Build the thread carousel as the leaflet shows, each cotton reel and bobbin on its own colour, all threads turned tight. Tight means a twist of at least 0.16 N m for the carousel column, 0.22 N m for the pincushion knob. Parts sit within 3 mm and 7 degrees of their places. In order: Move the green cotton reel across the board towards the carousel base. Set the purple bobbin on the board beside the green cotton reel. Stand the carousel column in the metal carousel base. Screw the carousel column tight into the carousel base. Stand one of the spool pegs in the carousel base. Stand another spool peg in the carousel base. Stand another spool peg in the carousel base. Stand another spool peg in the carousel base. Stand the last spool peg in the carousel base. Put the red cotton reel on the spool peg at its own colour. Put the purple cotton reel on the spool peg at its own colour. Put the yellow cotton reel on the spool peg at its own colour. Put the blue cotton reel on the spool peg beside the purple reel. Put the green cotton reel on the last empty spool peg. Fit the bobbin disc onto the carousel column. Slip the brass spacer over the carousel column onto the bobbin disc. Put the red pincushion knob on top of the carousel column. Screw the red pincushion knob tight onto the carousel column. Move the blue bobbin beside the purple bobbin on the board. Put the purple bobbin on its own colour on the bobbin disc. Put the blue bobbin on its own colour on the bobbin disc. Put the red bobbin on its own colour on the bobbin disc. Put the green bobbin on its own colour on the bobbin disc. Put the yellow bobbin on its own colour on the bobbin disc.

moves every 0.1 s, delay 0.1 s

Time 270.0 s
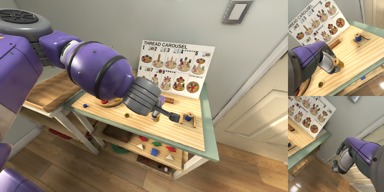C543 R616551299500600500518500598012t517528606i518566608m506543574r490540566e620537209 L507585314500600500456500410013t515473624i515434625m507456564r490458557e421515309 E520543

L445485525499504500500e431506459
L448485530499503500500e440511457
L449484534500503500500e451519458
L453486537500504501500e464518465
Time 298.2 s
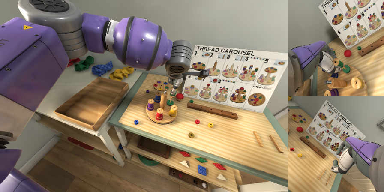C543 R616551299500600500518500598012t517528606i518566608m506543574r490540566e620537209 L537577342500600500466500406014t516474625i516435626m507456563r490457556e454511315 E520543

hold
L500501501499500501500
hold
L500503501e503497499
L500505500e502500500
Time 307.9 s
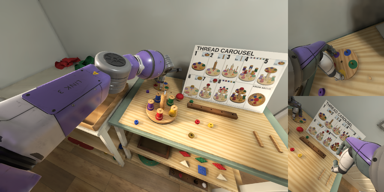C543 R616552299500600500518500598012t517528606i518566608m506543574r490540566e620537209 L528602389500600500509500400081t515500624i524404626m506404625r490459565e477536313 E520543

Lt501489501i499507501m500506500r500500497
Lt500489501r500500497
hold
Lr500500497
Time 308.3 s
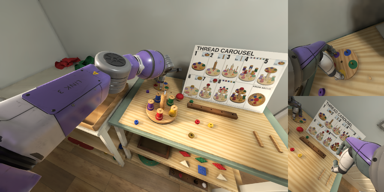C543 R616552299500600500518500598012t517528606i518566608m506543574r490540566e620537209 L528602389500600500509500400080t515500625i524405626m506404625r490459561e477536313 E520543

hold
Lr500499497
hold
L500498500
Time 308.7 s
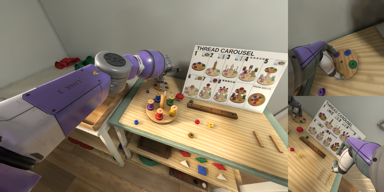C543 R616552299500600500518500598012t517528606i518566608m506543574r490540566e620537209 L528602389500600500509500400080t515500625i524405626m506404625r490458557e477536313 E520543

L500495500r500499499
L500492500
L500492500
L500492500
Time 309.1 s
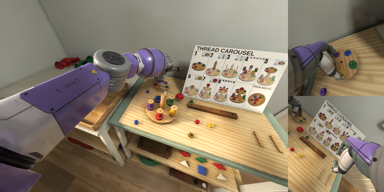C543 R616552299500600500518500598012t517528606i518566608m506543574r490540566e620537209 L528600389500600500508500400080t514500625i524405626m506404625r490458556e476535313 E520543

L500493500
hold
hold
hold
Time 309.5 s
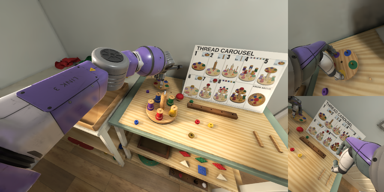C543 R616552299500600500518500598012t517528606i518566608m506543574r490540566e620537209 L528598389500600500509500400080t514500625i524405626m506404625r490457556e476534313 E520543

L500497500500497499500
L500492500500494499500
L500483499501489500500
L500475497500485500500
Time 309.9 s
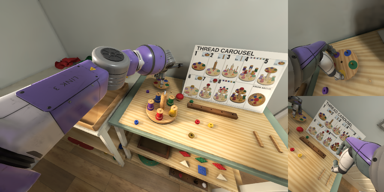C543 R616552299500600500518500598012t517528606i518566608m506543574r490540566e620537209 L528595389500600500517500402080t514500625i524405626m506404625r490457556e477533313 E520543

L500463495500483500500
L500456491500482500500e512476494
L499451485500482500500e506470495
L498454479500483500500e501469497
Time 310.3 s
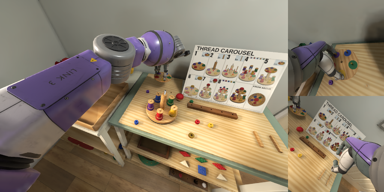C543 R616552299500600500518500598012t517528606i518566608m506543574r490540566e620537209 L528577385501600501542500409080t514500625i524405626m506404625r490457556e481523311 E520543

L497459473500482500500
L497462466500482500500
L497470460500483500500
L497475456500482500500
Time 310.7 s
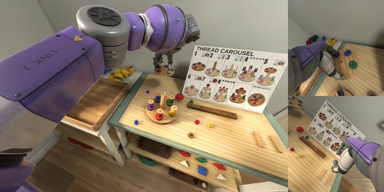C543 R616552299500600500518500598012t517528606i518566608m506543574r490540566e620537209 L527562372502600502564501423080t514500625i524405626m506404625r490457556e478512310 E520543

L496483453499482500500e492480496
L496488450499482500500
L496492449499482500500
L497496449499482500500e498484494
